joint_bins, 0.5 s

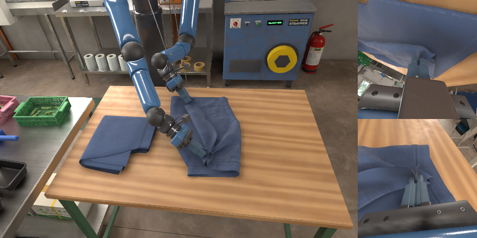R joints 6 50 23 61 -40 80, 821 -164 39, 69 50 -53, 70 -64 30, 4. L joints -50 17 89 -41 -94 -82, 507 -63 46, 59 31 -75, -72 62 -31, 4. Torso joints 632. Base. Camera 1378 -464 786, -69 27 -67, 43 90 -8

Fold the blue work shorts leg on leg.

131 127 128 131 124 124 4 122 132 117 124 126 133 5 128 128 128 128
